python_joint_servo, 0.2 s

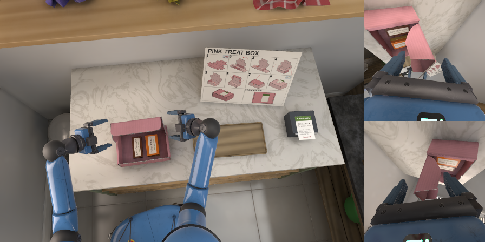R joints 30 7 108 43 -100 -104, 514 -294 195, 47 51 -72, -88 18 -44, 94. L joints -12 14 101 38 -86 -92, 558 -20 219, 28 -68 -68, 85 -15 50, 94. Torso joints 787. Base. Camera 175 -230 1292, 30 -9 -95, -31 -95 0
right.servo_j([0.528, 0.119, 1.887, 0.759, -1.743, -1.813])
right.gripper.move(0.094)
left.servo_j([-0.201, 0.244, 1.770, 0.656, -1.495, -1.605])
left.gripper.move(0.094)
torso.move(0.787)
base.move(0.000, 0.000, 0.000)

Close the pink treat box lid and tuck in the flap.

right.servo_j([0.443, 0.291, 1.658, 0.651, -1.734, -1.777])
left.servo_j([-0.231, 0.256, 1.903, 0.558, -1.490, -1.469])
left.gripper.move(0.079)
